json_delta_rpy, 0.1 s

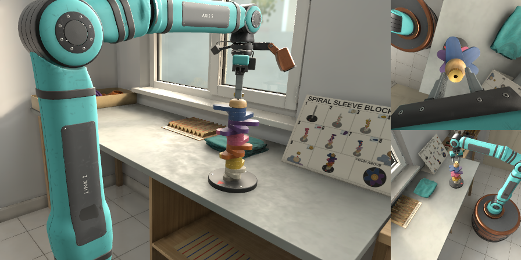R 580 15 309, 0 0 -100, 80 61 0, 43. Base. Camera -186 -596 467, 66 70 -28, 73 -68 3

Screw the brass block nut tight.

{"arm": {"position": {"x": 0.0, "y": 0.7, "z": 0.1}, "rotation": {"roll": -0.3, "pitch": 0.2, "yaw": 12.0}}}
